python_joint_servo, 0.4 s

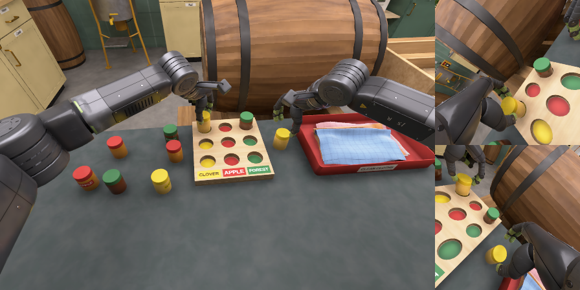R joints 86 52 -79 96 -115 62 -147, 581 -232 91, 0 0 -100, 96 27 0, 59, tips 14 10 124, 24 84 125, 6 84 125, -10 40 66, -21 39 60. L joints 87 15 -80 69 58 -64 38, 646 9 83, 0 0 -100, -94 34 0, 36, tips 16 -22 124, 24 -72 125, 6 -74 125, -10 -43 56, -22 -42 51. Torso joints 244. Base. Head -3 42. Camera 119 -6 512, 68 -4 -73, -5 -100 0
right.servo_j([1.494, 0.902, -1.387, 1.681, -1.999, 1.076, -2.571])
right.gripper.move(0.059)
right.move_thumb(0.014, 0.010, 0.124)
right.move_index(0.024, 0.084, 0.125)
right.move_middle(0.006, 0.084, 0.125)
right.move_ring(-0.010, 0.040, 0.066)
right.move_little(-0.021, 0.039, 0.060)
left.servo_j([1.512, 0.260, -1.392, 1.207, 1.010, -1.120, 0.657])
left.gripper.move(0.036)
left.move_thumb(0.016, -0.022, 0.124)
left.move_index(0.024, -0.072, 0.125)
left.move_middle(0.006, -0.074, 0.125)
left.move_ring(-0.010, -0.043, 0.056)
left.move_little(-0.022, -0.042, 0.051)
torso.move(0.244)
base.move(0.000, 0.000, 0.000)
head.move(-0.052, 0.734)

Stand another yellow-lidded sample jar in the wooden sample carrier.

right.servo_j([1.459, 0.902, -1.399, 1.679, -2.031, 1.040, -2.560])
right.move_thumb(0.015, 0.009, 0.124)
left.servo_j([1.499, 0.258, -1.395, 1.201, 1.000, -1.107, 0.658])
left.gripper.move(0.021)
left.move_thumb(0.016, -0.042, 0.119)
left.move_index(0.023, -0.062, 0.123)
left.move_middle(0.006, -0.063, 0.122)
left.move_ring(-0.010, -0.043, 0.055)
